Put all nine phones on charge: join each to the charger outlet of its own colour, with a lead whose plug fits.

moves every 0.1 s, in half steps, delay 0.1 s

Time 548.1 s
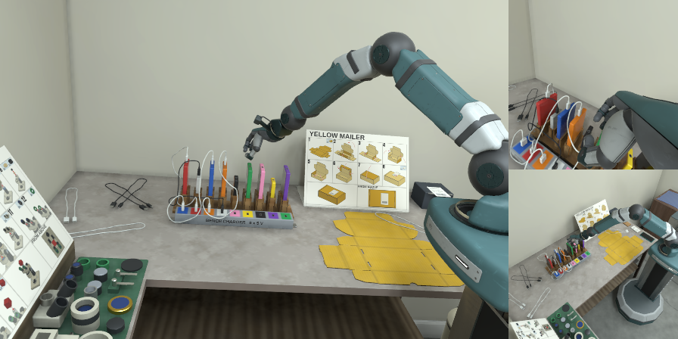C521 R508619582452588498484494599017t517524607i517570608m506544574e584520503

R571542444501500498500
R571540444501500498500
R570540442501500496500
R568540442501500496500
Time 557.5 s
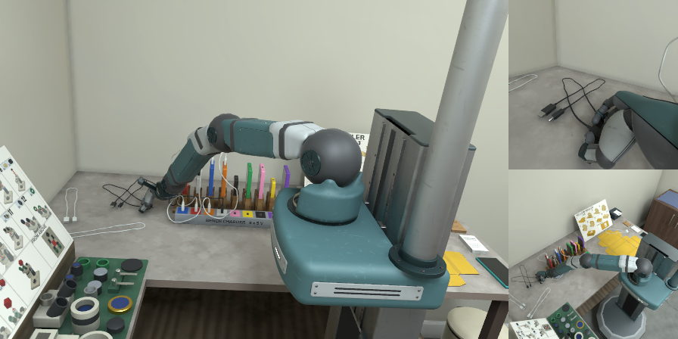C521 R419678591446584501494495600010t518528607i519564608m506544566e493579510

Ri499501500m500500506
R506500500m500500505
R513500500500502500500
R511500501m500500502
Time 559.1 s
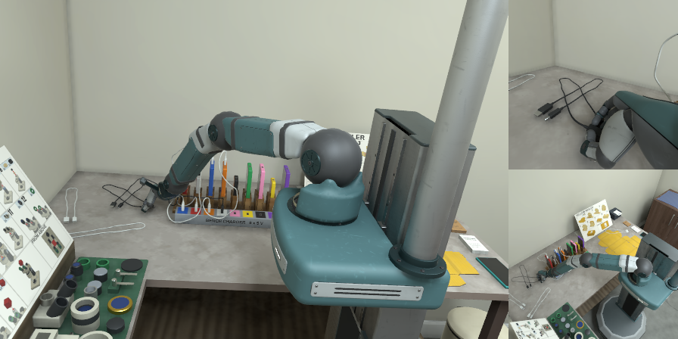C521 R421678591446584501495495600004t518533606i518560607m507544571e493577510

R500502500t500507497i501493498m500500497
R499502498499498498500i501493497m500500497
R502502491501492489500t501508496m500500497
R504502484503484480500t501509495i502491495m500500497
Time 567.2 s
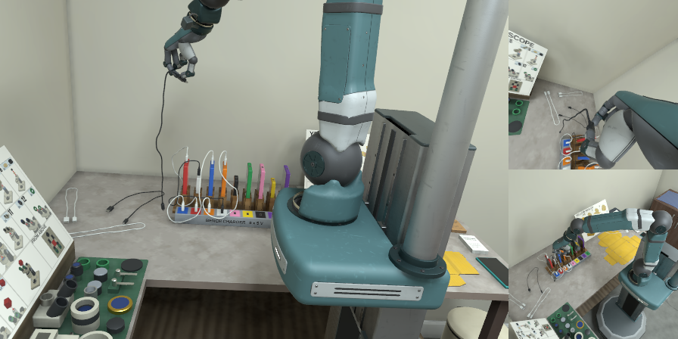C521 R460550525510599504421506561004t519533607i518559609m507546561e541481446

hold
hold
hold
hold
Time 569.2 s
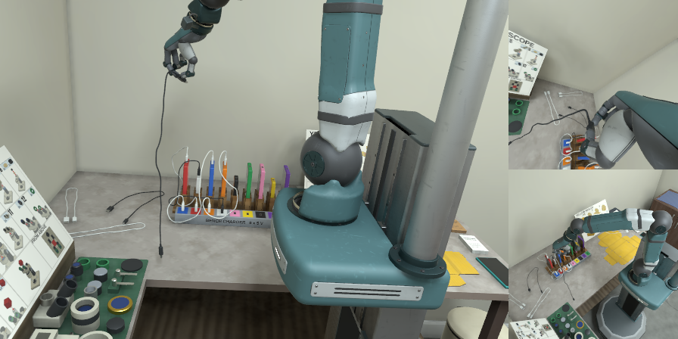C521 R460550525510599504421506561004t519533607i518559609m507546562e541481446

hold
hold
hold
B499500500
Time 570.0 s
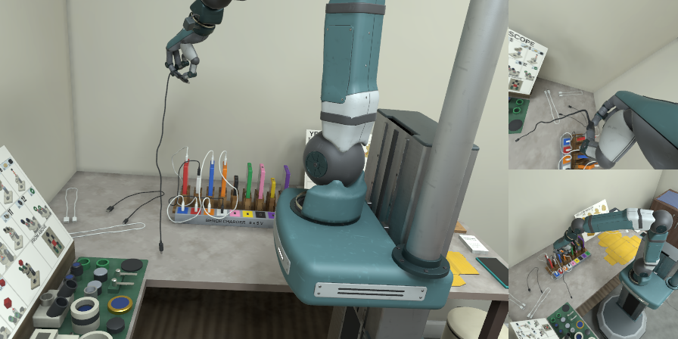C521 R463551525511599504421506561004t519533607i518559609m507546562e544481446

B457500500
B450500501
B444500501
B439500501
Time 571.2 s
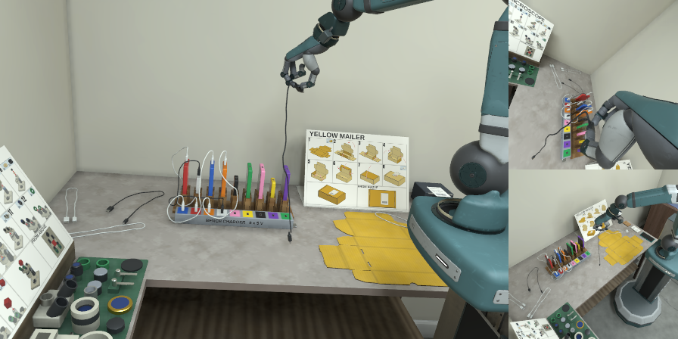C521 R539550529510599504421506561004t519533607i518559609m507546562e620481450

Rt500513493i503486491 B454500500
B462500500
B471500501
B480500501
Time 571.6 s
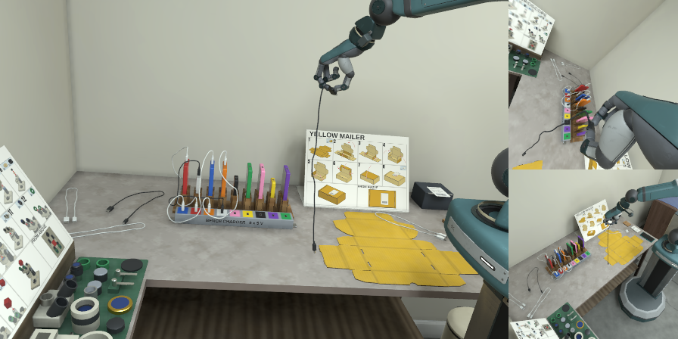C521 R560550530510599504421505561004t518533607i518559609m507546562e640481452

B489500500
hold
hold
hold
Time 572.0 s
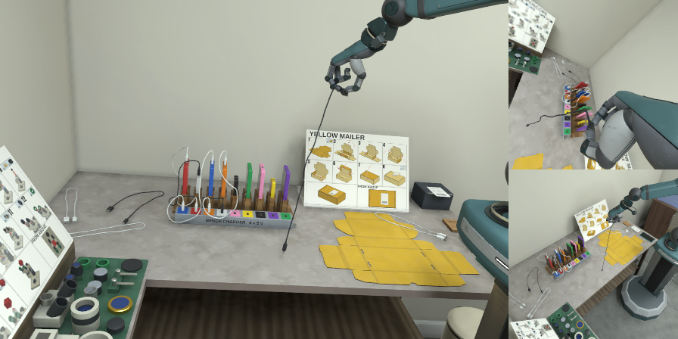C521 R565550531510599504421506561004t518533607i518559609m507546562e646481452

hold
hold
hold
hold
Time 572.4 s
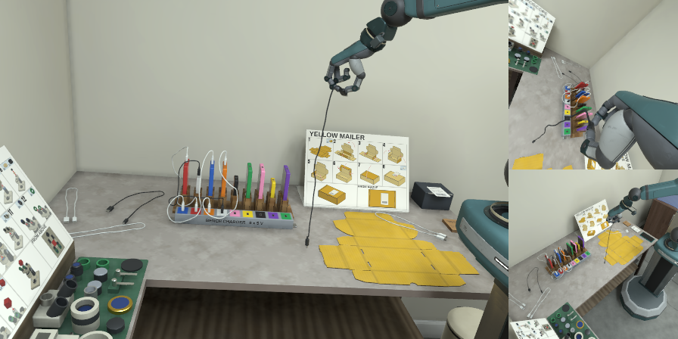C521 R565550531510599504421506561004t518533607i518559609m507546562e646481452

hold
hold
hold
hold
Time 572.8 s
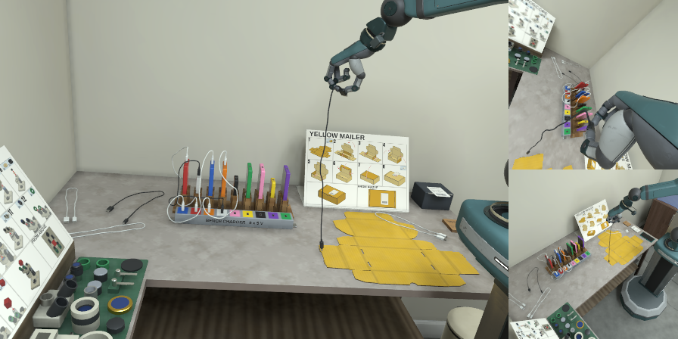C521 R565550531510599504421506561004t518533607i518559609m507546562e646481452

hold
hold
hold
hold
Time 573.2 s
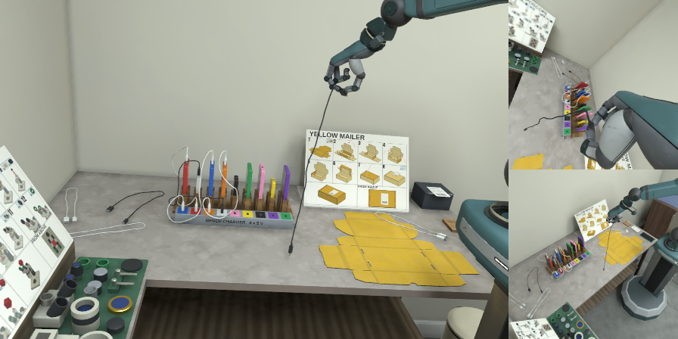C521 R565550531510599504421506561004t518533607i518559609m507546562e646481452

hold
hold
hold
hold
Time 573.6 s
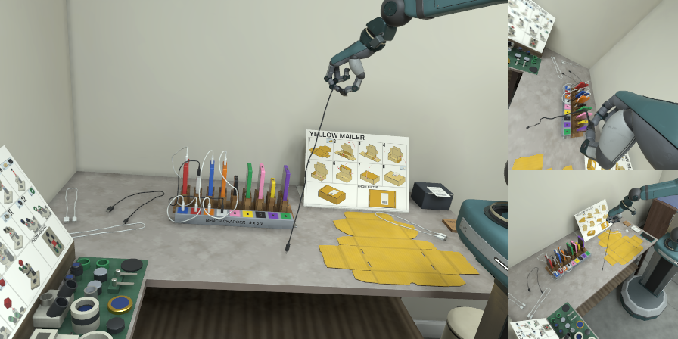C521 R565550531510599504421506561004t518533607i518559609m507546562e646481452

hold
hold
hold
hold
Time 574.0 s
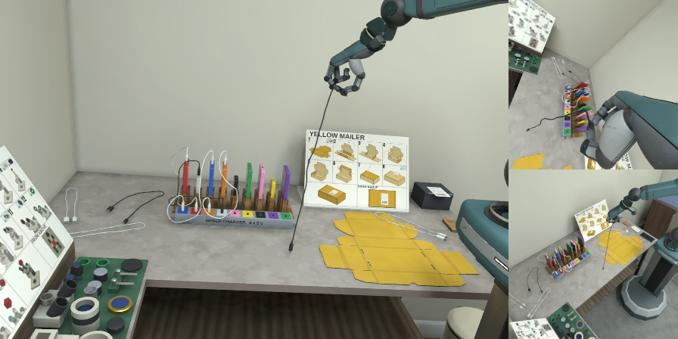C521 R565550531510599504421506561004t518533607i518559609m507546562e646481452

hold
hold
hold
hold
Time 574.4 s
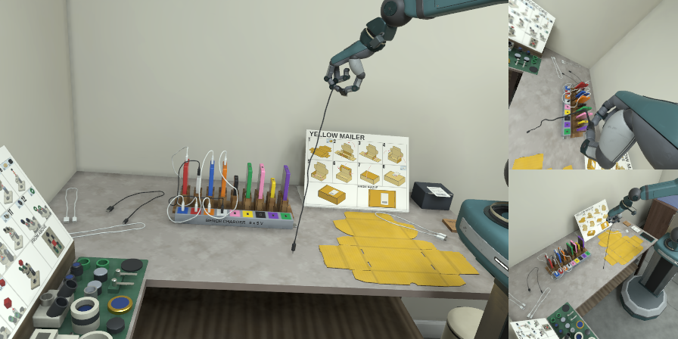C521 R565550531510599504421506561004t518533607i518559609m507546562e646481452

hold
hold
hold
hold
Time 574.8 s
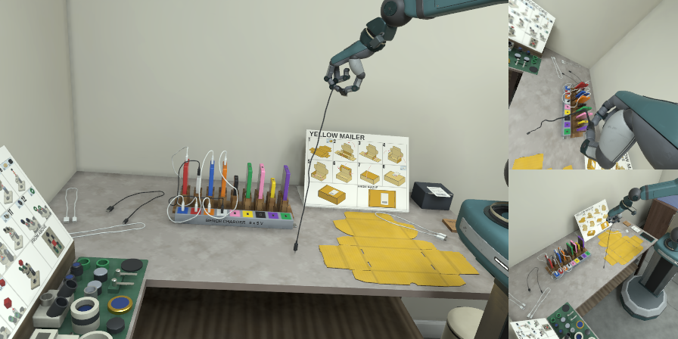C521 R565550531510599504421506561004t518533607i518559609m507546562e646481452

hold
hold
hold
hold
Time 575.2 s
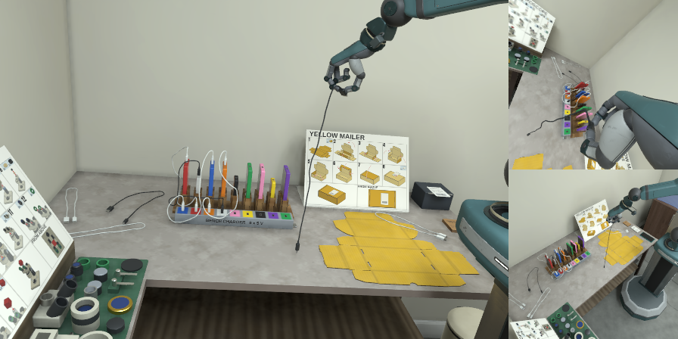C521 R565550531510599504421506561004t518533607i518559609m507546562e646481452

hold
hold
hold
hold
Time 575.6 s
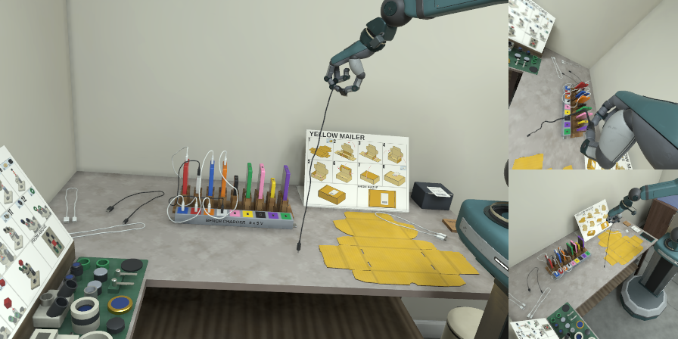C521 R565550531510599504421506561004t518533607i518559609m507546562e646481452

hold
Rt499512494
hold
hold
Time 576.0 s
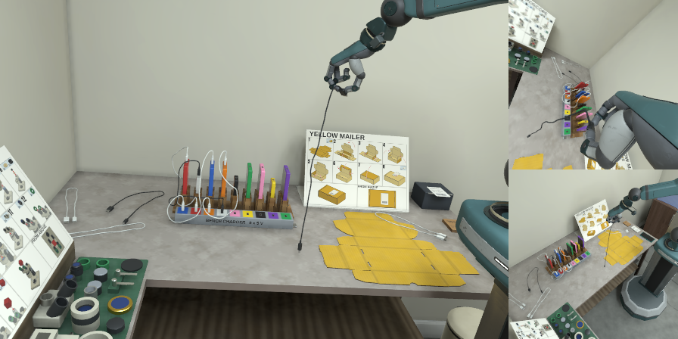C521 R565550531510599504421506561004t518533607i518559609m507546562e646481452

hold
hold
hold
hold
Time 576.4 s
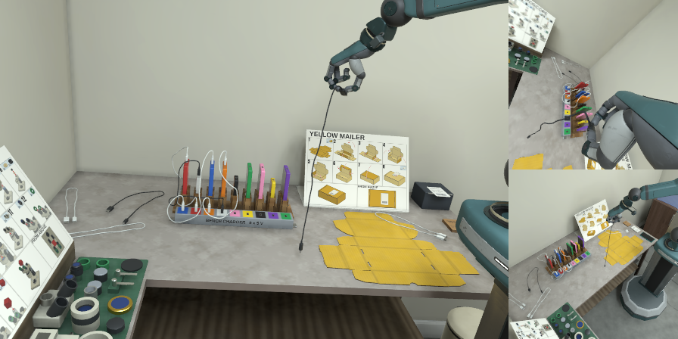C521 R565550531510599504421506561004t516533607i518559609m507546562e646481452

hold
hold
hold
hold
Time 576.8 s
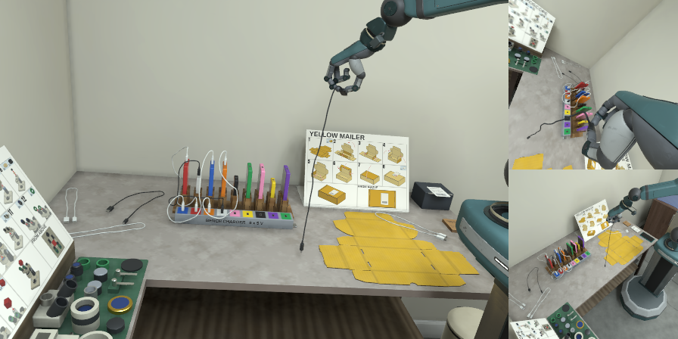C521 R565550531510599504421506561004t516533607i518559608m507546562e646481452

Rt503513494
hold
hold
hold
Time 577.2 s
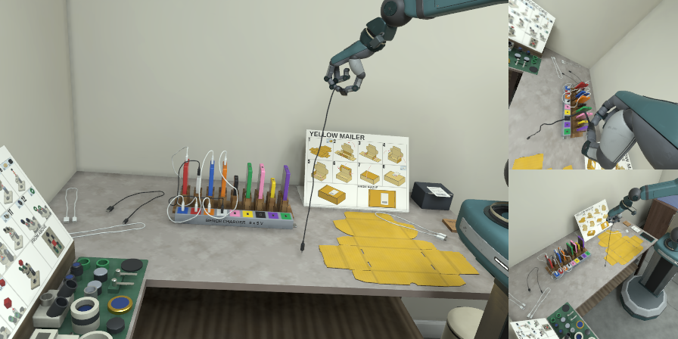C521 R565550531510599504421506561004t516533607i518559608m507546562e646481452

hold
hold
hold
hold
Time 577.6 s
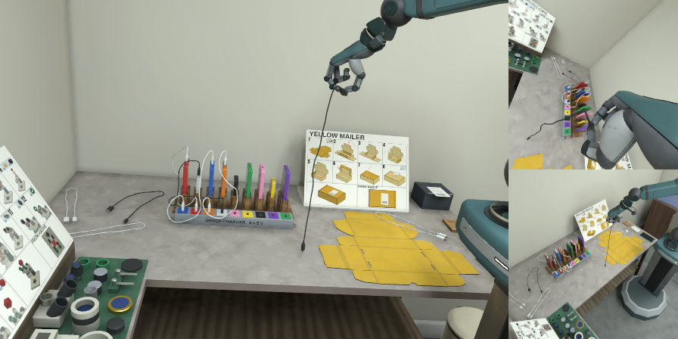C521 R565550531510599504421506561004t517533607i518559608m507546562e646481452

hold
R512524532500508500500
R518550561500514500500
R499574552500508500500t502514493i503485490
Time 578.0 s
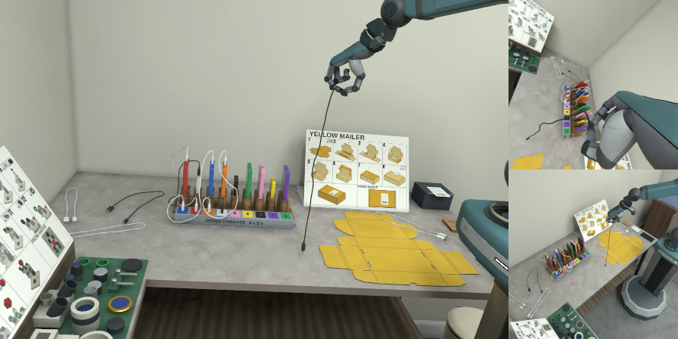C521 R566552533510599504422506562004t517533607i518559608m507546562e645481453

R476590526500498500500t503517491i504483488
R464594504502494499500t503520489i504481486
R458592498500492500500t503522487i504479484
R452590500500492500500t503525484i506477482
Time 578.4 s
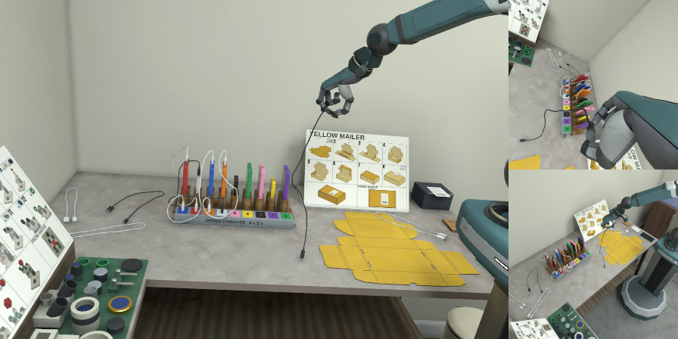C521 R562571540511599504423506563004t518533607i518559608m507546562e636483463

R444588500501492502500t504527482i506475480
R437584500501492502500
R433580499501490502500
R432578497501490502500
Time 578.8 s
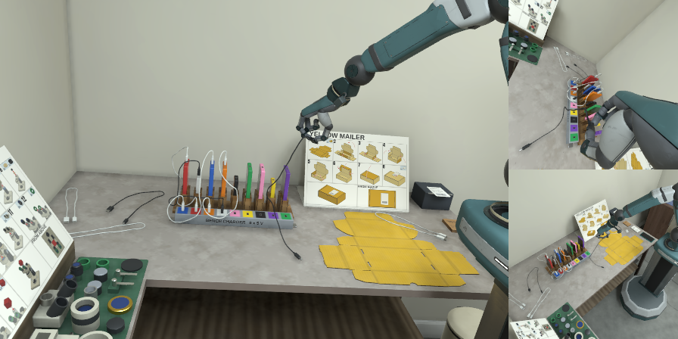C521 R550590540511599504419506559004t519533607i518559608m507546562e624488473

R430578498501490502500
R430576496501490502500
R429576494501490502500
R431578493501492502500
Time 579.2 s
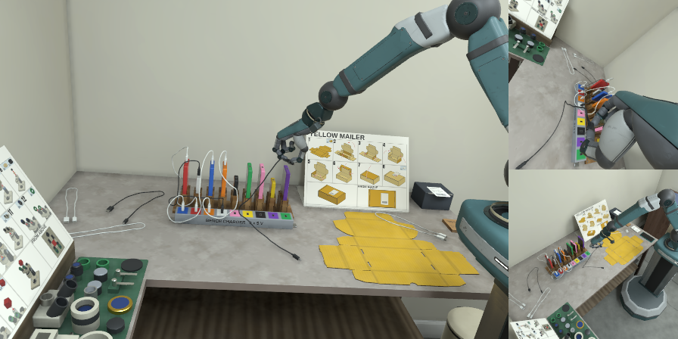C521 R536607540510599505415506553004t519533608i518559608m507546562e609498482

R435580498499496504500
R445582512498504507500
R457586525497512511500
R466588535496518514500
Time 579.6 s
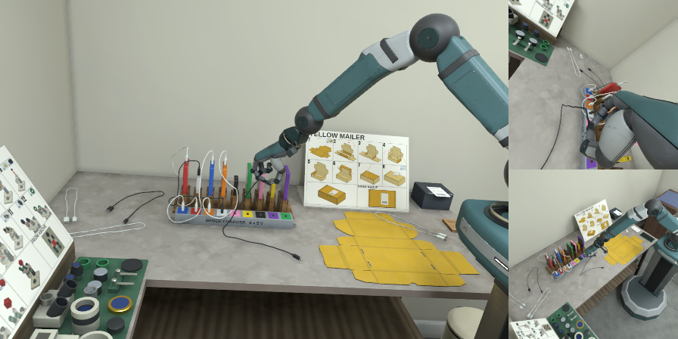C521 R522625541508600504414505551004t519533608i518559608m507546562e596512488

R473588541494522516500
R476590545494524516500
R478588546494524516500
R482574545493526519500
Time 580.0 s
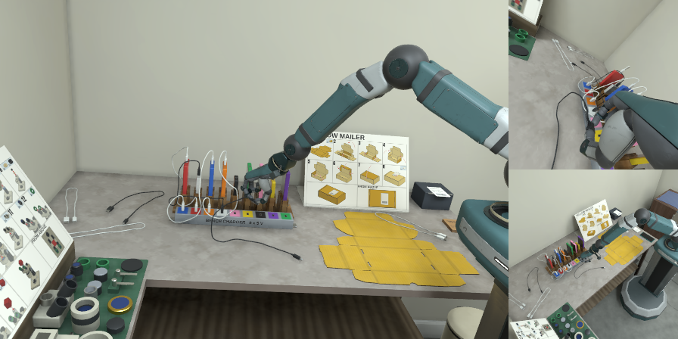C521 R515645549499600500422499563004t519533608i518559608m507546562e588529497

R489554541492528521500
R497530532492528521500
R503512524492528521500
R504502522490528522500t501524484i505478483
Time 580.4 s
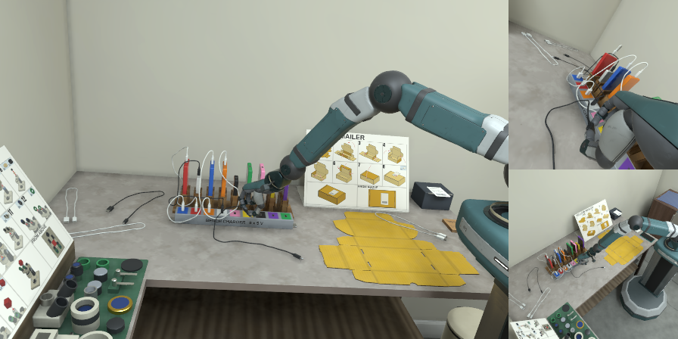C521 R512658557484599495437494578004t519533608i518559608m507546562e586543502

R506500521490526522500t501521487i504481486m500500499
R506500521490526522500t500517490i503485489m500500498
R506500519490526522500t500514493i503487492m500500499
R508500519488526522500
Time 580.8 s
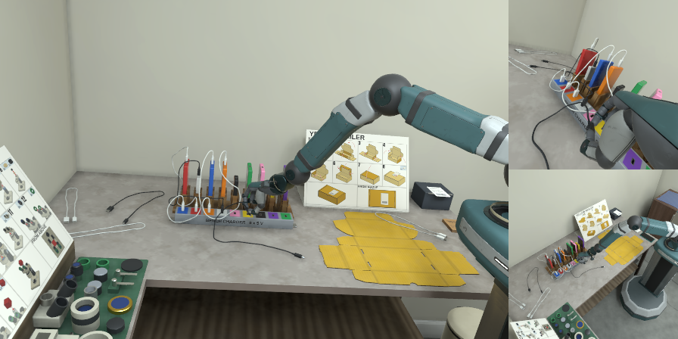C521 R512658562467594492456491589004t518533607i519559608m507546561e587544504

R508502519488526522500
R508502519488524522500m500500501
R508502519488524522500
R506502519488524522500
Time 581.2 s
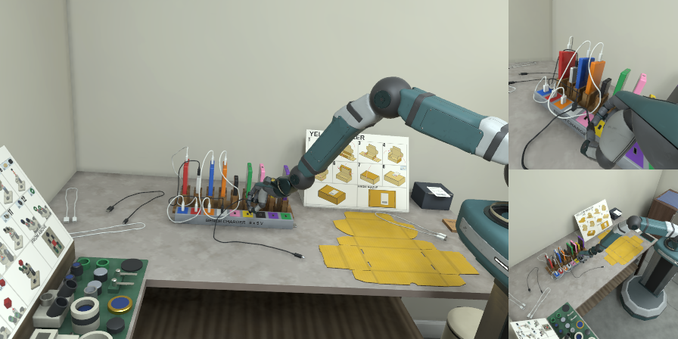C521 R513658566450586492475494597004t518533607i518559608m507546561e588546506

R506502519488522522500
R508502519488522524500
R508502519490522524500
R505500511494514514500
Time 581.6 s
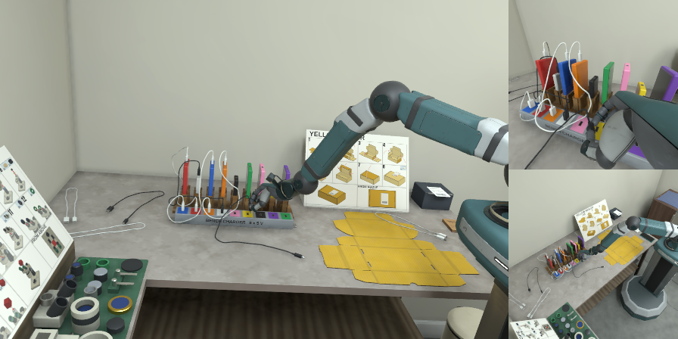C521 R513658570434575495493501600005t518532607i518559608m507546562e589549508

R501500504
hold
hold
R515508516500504500500
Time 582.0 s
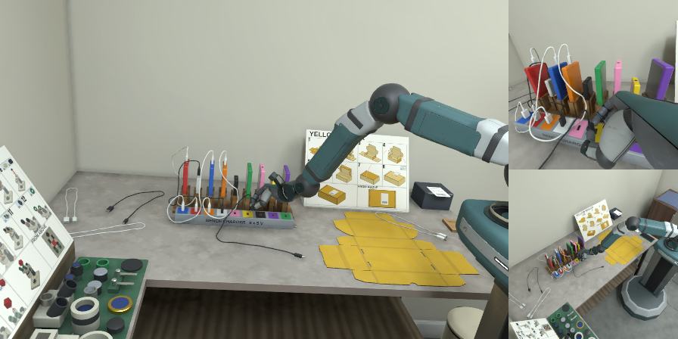C521 R514658571429570497499503600005t518532607i518559608m507546562e589550508

R530516531499508498500
R532516532499506498500
R527510528500506500500
R520508519500504500500
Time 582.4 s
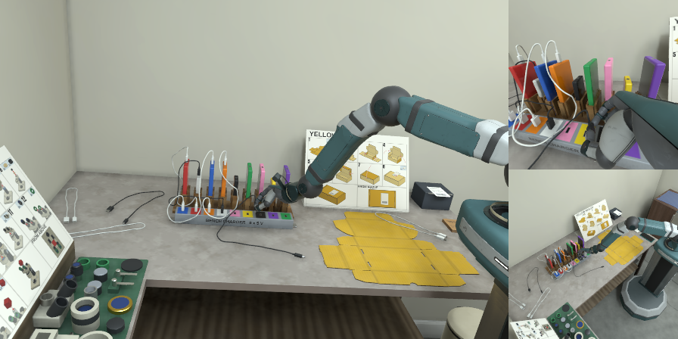C521 R519661576429571499503504600005t518532607i518559608m507546562e591552511

R517508514500504500500
R509510510
R503512503
R500512500
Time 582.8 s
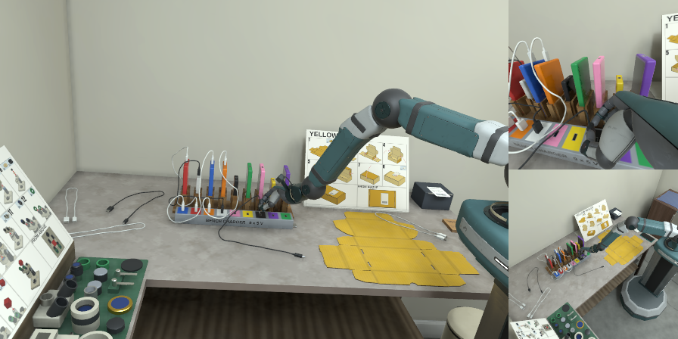C521 R522663580429571501505504600005t518532607i518559608m507546562e593554512

R500512500
R502508499
Rt501515492i503486491m500499501
R500504500t501518490i503484489
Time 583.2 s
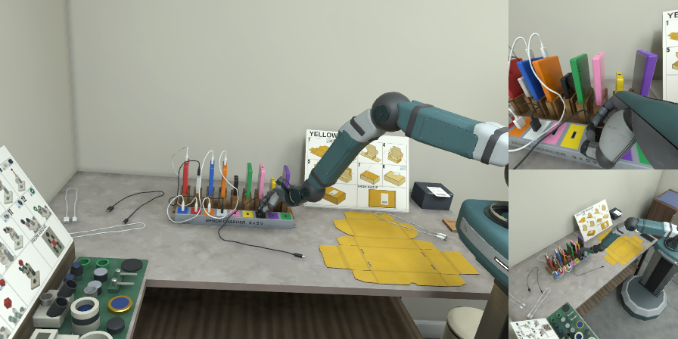C521 R522664580429571501505504600005t518532607i518559608m507546562e593556513

Rt502521488i504482487
Rt503523486i505480485
Rt503525483i505478482
Rt503527481i505476480
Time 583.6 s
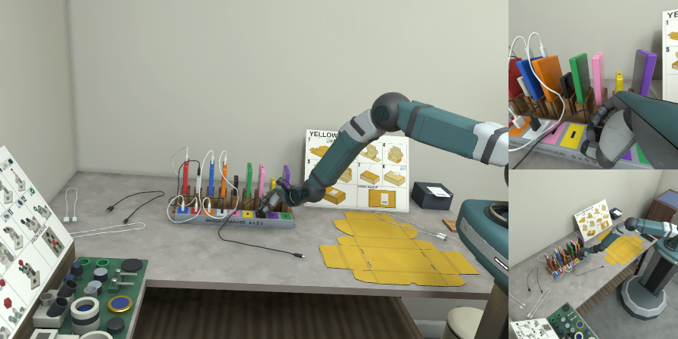C521 R522665580429571501505504600004t518533607i519559608m507545563e593556513

hold
R502504499i506476481
R504504499
R506504500
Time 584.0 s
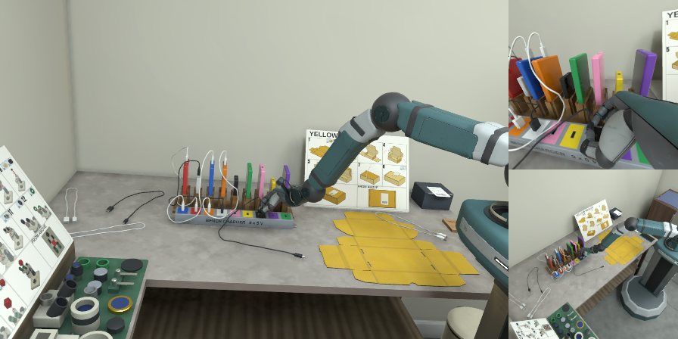C521 R522665580429571501505504600004t519533607i519559608m507545563e593556513

R506504500
R506504500
R506504500500500500500
R504504501499498496500
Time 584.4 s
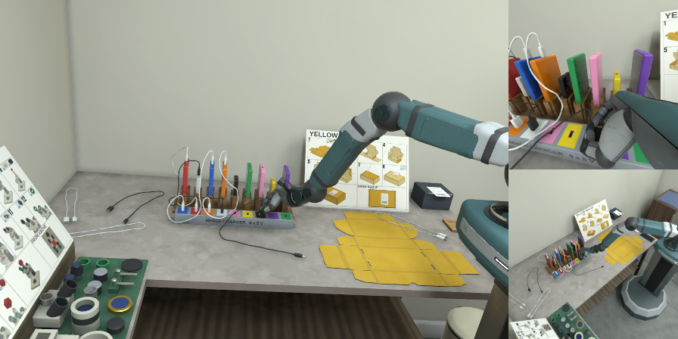C521 R523665580429571502506504600004t519533607i518559608m507545563e593556513

R502504499499496490500
R500502500500492485500
R500502500502490485500t502526482i506477482
R500502500502490485500t502527481i506476481
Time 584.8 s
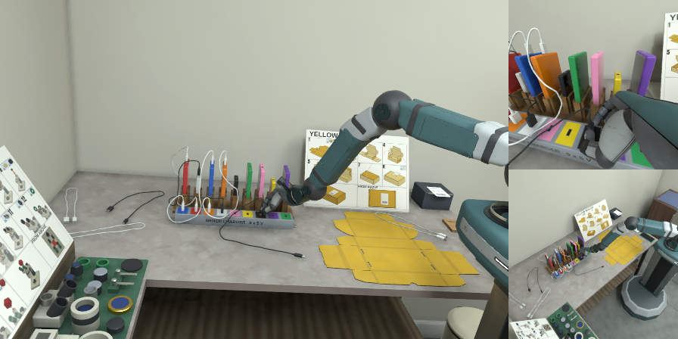C521 R524665580434575499503503600004t519533607i518559608m507545563e593555513

R500502500502490485500
R500504500504488486500
R500504500506488486500t502527480
R501502502507490489500
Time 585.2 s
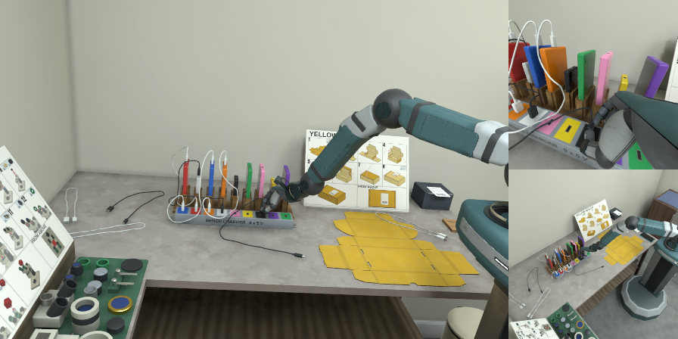C521 R524665580442582496495501600004t519533607i518559608m507545563e593554513

R500502500510492497500
R501504498
R503504495
hold
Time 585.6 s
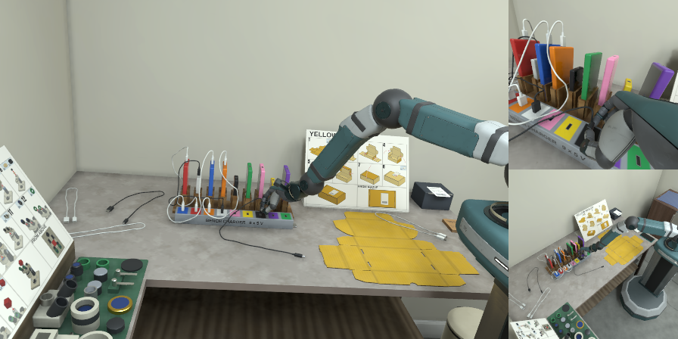C521 R524665580446584497489496599004t519533607i518559608m507545563e593554513

R501504498
hold
R502504499
hold
hold
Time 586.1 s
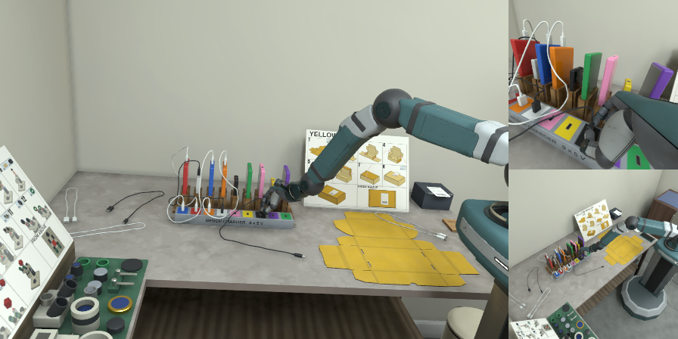C521 R524665580445584498489496599004t519533607i518559608m507545563e593554513

R502506499501498498500
R500508500501496496500t501528479i506475479
R498508499500494494500
R498508499500494492500
